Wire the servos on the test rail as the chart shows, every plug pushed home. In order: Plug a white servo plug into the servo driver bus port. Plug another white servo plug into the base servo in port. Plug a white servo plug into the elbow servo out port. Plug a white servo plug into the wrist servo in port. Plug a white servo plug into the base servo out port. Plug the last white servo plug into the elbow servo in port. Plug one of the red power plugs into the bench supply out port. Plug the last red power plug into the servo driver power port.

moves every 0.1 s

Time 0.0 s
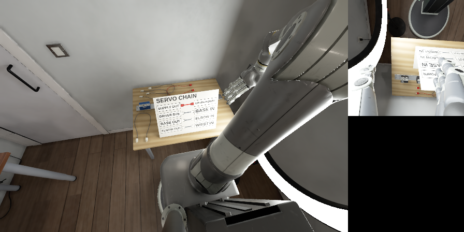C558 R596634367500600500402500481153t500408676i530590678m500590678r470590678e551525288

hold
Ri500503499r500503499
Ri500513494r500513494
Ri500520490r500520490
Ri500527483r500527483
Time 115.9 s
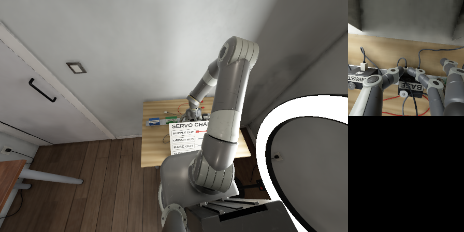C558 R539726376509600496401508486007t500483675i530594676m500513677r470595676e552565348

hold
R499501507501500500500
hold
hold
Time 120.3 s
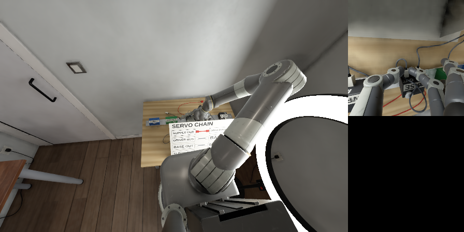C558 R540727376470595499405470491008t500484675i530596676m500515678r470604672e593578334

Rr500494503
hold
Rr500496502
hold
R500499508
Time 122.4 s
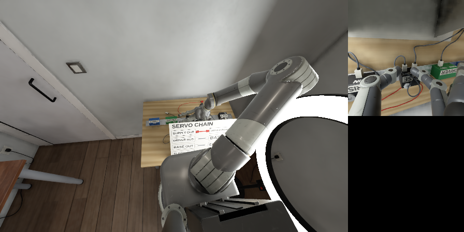C558 R541719375470596501405471492021t500477676i530624657m500521678r470625657e594572329

R494483505500506499500m500499500
R489476507500510499500t500496500m500504500
R482474507499514498500t500495500
R478477509499518497500m500504500
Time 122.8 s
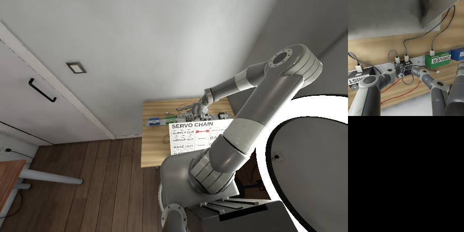C558 R536709378474596505404473510028t500474676i530624657m500524678r470625657e586562328

R474483510499522497500
R473488510499525496500
R472492510498526496500
R472495510498526497500e450488510
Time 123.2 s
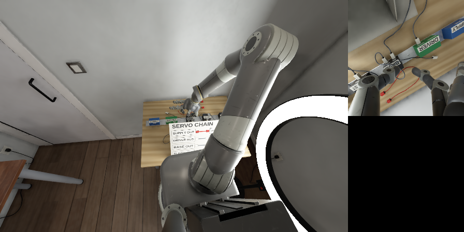C558 R524704383482598512414479546030t500472676i530624657m500526678r470625657e564551332

R473497511498527497500e455493509
R474498511497528496500e453496509
R473499512496529496500e450498508
R471501515496531497500
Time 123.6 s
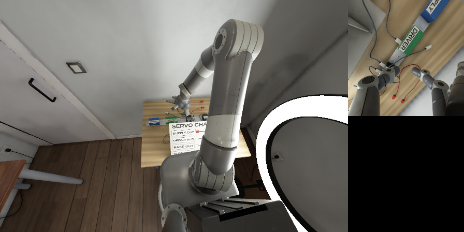C558 R512704388492599512442486580030t500472676i530624657m500526678r470625657e543549336

R470503516496532498500
R470506516496532498500
R470508517495532498500
R471512517495532499500
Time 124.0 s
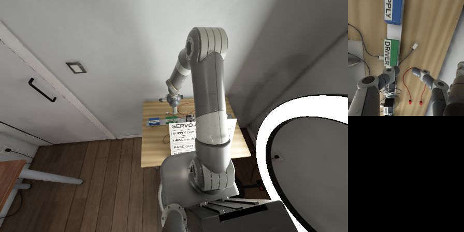C558 R499707395500600506489494599030t500472676i530624657m500526678r470625657e524555341

R473517517496530500500
R476521516497525501500
R481524514498520501500
R488524510499514501500
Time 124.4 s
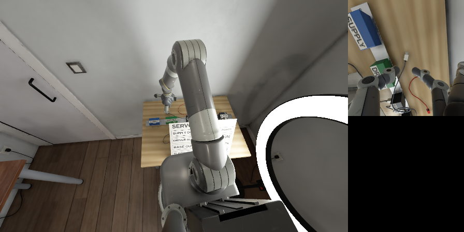C558 R490715401500600501523499597030t500472676i530624657m500526678r470625657e513566347

R493522506500508501500
R497517503500503500500
R499511501
R500505501
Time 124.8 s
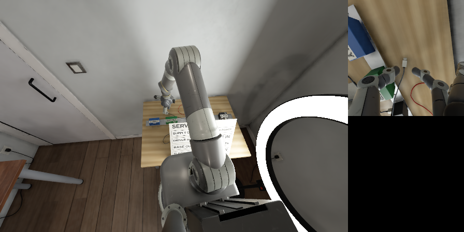C558 R487723403500600499530500595030t500472676i530624657m500526678r470625657e510573351

hold
hold
hold
R500501499500502500500t500504500m500497500
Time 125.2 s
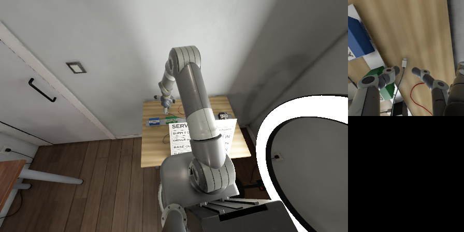C558 R488724403500600500530500595030t500472676i530624657m500526678r470625657e510574351

R500504498500505500500t500504499i500499501m500494498r500499501
R500507497500507500500t500503500i500500499m500497500r500500499
R499510497500507500500t500504499i500499501m500494498r500499501
R499511498500505500500t500499500i500501499m500501500r500501499
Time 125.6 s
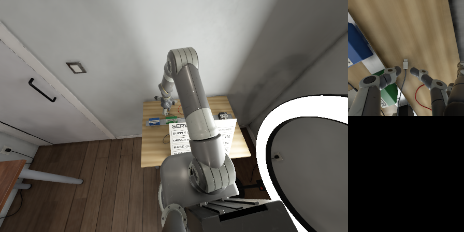C558 R487727402500600500539500592020t500476675i530624657m500520677r470622659e509575352

R500511499t500500501m500501501r500504497
R501510500r500502498
R501508500
R500504500
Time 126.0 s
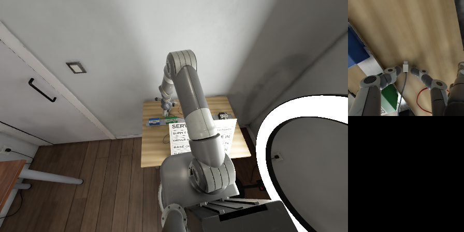C558 R487731402500600500540500591023t500476676i530625657m500522678r470624657e508579353

Rt500505500m500495500
Rt500506500m500494500
Rm500494500
Rt500506500m500494500
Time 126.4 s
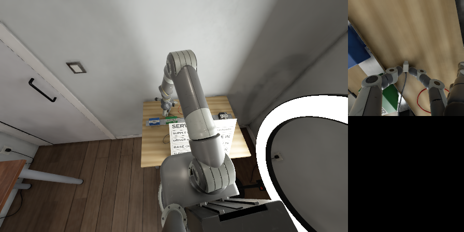C558 R487731402500600499540501591014t500480676i530625657m500516678r470624657e508579353

Rt500506500m500494500
Rt500502499m500498499
Rt500506497i500498502m500492496r500498502
Rt500511495i500493506m500484493r500493506
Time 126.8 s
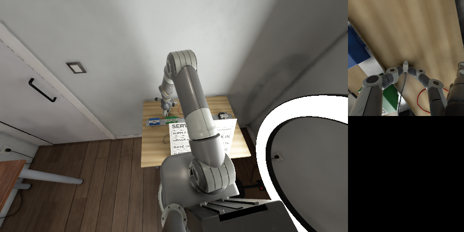C558 R487731402500600499540501591010t500481676i530624658m500514678r470624658e508579353

Rt500515494i500493506m500480491
Ri500492506r500492506
Rt500513495i500492506r500492506
Ri500492506r500492506
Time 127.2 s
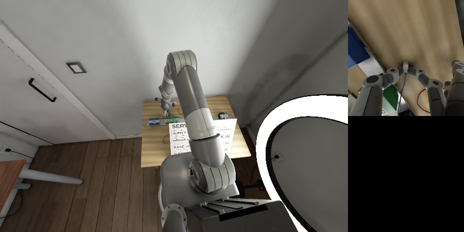C558 R487731402500600499540501591009t500482676i530614666m500513678r470614666e508579353

Ri500492505r500492505
Rt500516494i500492505m500477489r500492505
R501500501t500519492i500492505m500472486r500493504
R501497501i500492505m500472485r500492504
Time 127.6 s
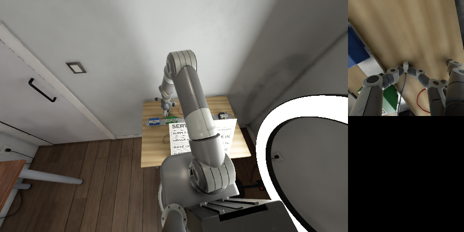C558 R487731402500600500540500591008t500483675i530604672m500513678r470604672e508579353

R501492500i500493504m500471485
R500489500r500494503
R500493500r500494503
hold
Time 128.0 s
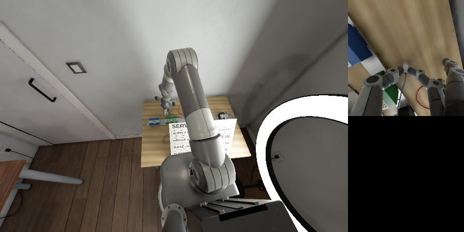C558 R487727402500600500540500591008t500483675i530599675m500513678r470597675e508576352

R500500500i500498501
hold
R500499500
R500496500
R501490500500501500500
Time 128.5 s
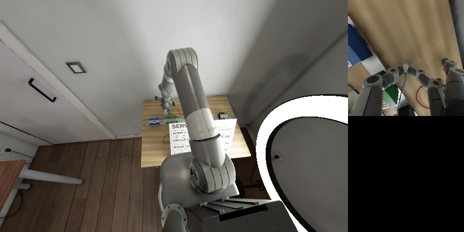C558 R487727402500600500540500591008t500483675i530597676m500513678r470595676e508575351

R502482499
R504474498500502500500
R509465496500505500500
R514460495500507499500e512469482
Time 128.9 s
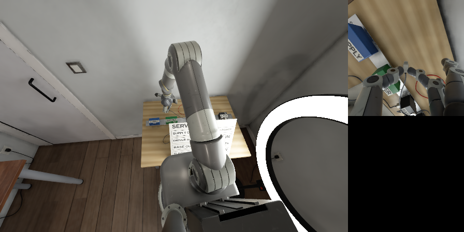C558 R490715401500600500545500590008t500483675i530597676m500513678r470595676e511566346

R519459492499510498500
R524462489499513498500
R530465488499515498500
R534470487498516498500
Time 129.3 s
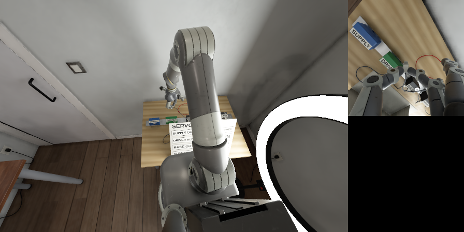C558 R500698397503600500561498580008t500483675i530597676m500513678r470595676e516552337

R538475487498516498500
R541480488498517498500
R543485488498517498500
R545489489498516498500
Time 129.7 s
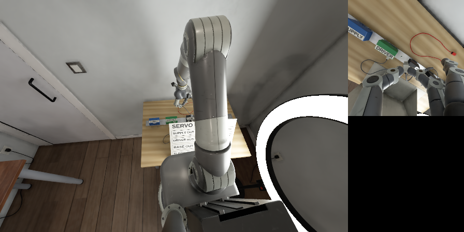C558 R518689391505600497579498561008t500483675i530597676m500513678r470595676e522544330

R546494489498515498500
R547498489498515498500
R547501491499514498500
R547504491499514498500
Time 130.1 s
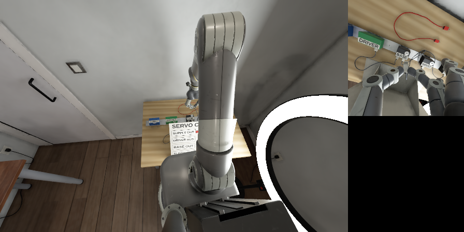C558 R539687387506600494591497541008t500483675i530597676m500513678r470595676e528542328

R546508491498513498500
R546510492498512499500
R546513493499512499500
R545516493499511499500
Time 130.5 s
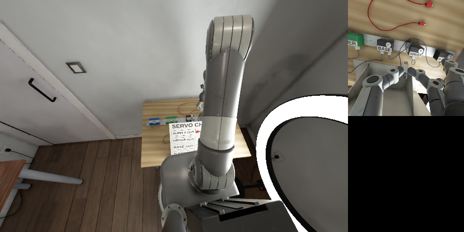C558 R558691383506599491597497525008t500483675i530597676m500513678r470595676e536545332

R544518492499510499500
R542520492499509499500
R541522492499507499500e525516513
R540524491500506499500
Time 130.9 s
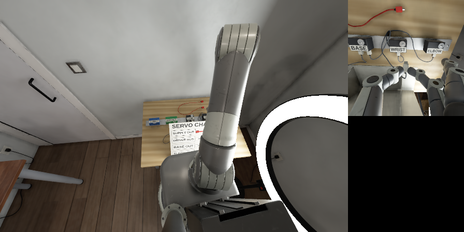C558 R579701379505599487600496509008t500483675i530597676m500513678r470595676e546552338

R538527491500505499500
R535529491500504499500
R531531494500503499500
R525530495
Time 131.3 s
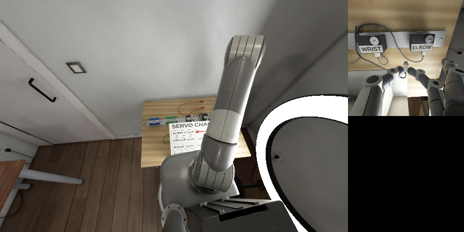C558 R595714376505599486600495502008t500483675i530597676m500513678r470595676e557563344

R517526497
R510520500
R505514501
R503509501
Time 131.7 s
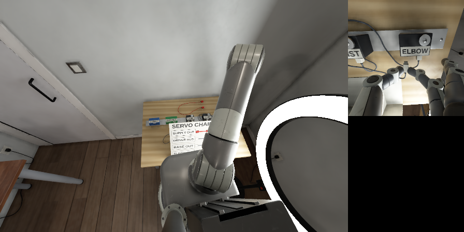C558 R601724375505599486600495502008t500483675i530597676m500513678r470595676e562570348

R502505500
hold
hold
hold
R499500503
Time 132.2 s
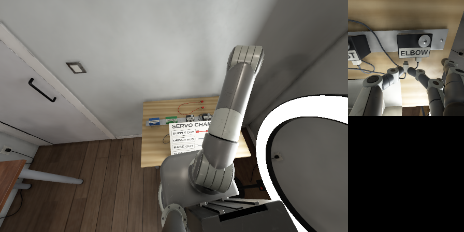C558 R601725375506599487600495502008t500483675i530597676m500513678r470595676e563571348

R499500505
R499500508
R500500511501500499500
R500500509
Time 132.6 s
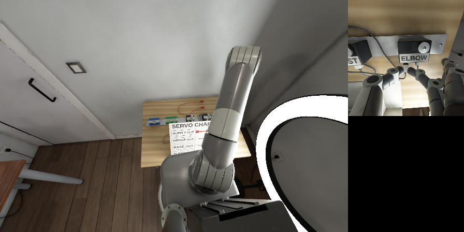C558 R601725379506599487600494502008t500483675i530597676m500513678r470595676e561573349

R500500506
hold
hold
hold
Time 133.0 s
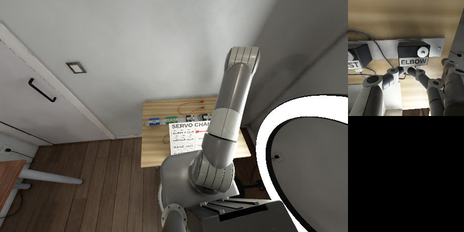C558 R601725381506599487600494502008t500483675i530597676m500513678r470595676e561573350

hold
hold
R500501500
hold
R500501501500501503500
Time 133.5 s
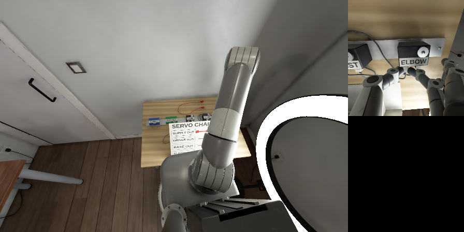C558 R601725381506599487600494502008t500483675i530597676m500513678r470595676e561573350

R501500502500501504500
R500500503500500500500
R498500503500499494500
hold
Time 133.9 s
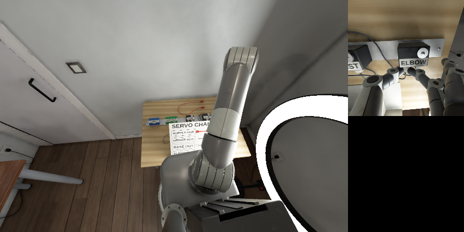C558 R601725381508599487600492502008t500483675i530597676m500514678r470595676e561573350

hold
R500501502
hold
hold
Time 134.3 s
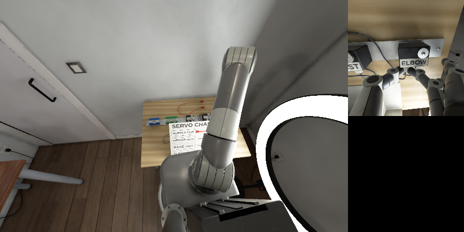C558 R601725381508599487600492502008t500483675i530597676m500513678r470595676e559573351

R500501503501499502500
R501501504502499505500
R501501505503499505500
R501501506503498503500
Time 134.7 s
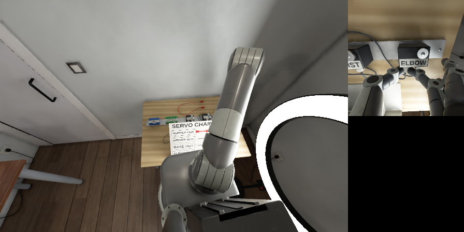C558 R601725382503599489600497503008t500483675i530597676m500513678r470595676e564573349

R500501507503498499500
R499501507503498497500
R499501508
R500501508501499501500
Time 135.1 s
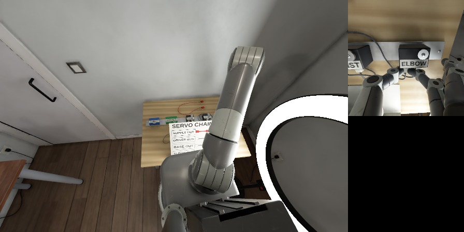C558 R601725382505600492600495505008t500483675i530597676m500513678r470595676e564572349

hold
R500500507
R499500507
hold
hold
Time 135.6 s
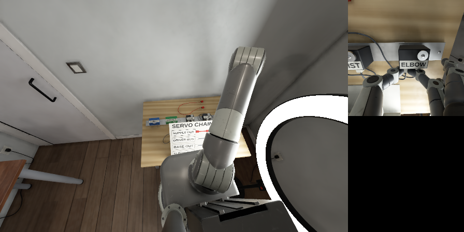C558 R601725383504600492600496505008t500483675i530597676m500513678r470595676e565573349

R500501503t500510496m500485493
R500501501t500501500m500499500
R500500501t500498500m500501500
R500499501501500499500t500497500m500502500
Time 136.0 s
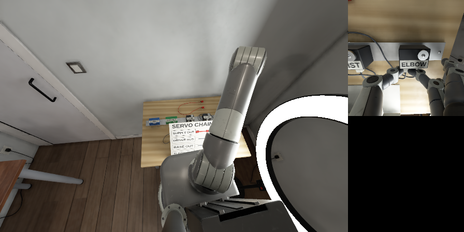C558 R601725382504600492600496505010t500481676i530597676m500515678r470595676e565572348

R499499501501500498500
R498500500502499496500
R498502498504498493500m500501500
R497503497505498489500t500501500m500501500
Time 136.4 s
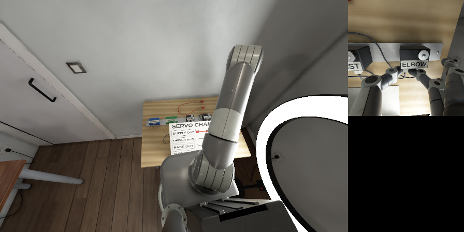C558 R600725382509599495599491506013t500479676i530597676m500516678r470595676e561571348

R496504496505498488500
R496503497505498488500
R497502498504499491500
R498501498503499494500
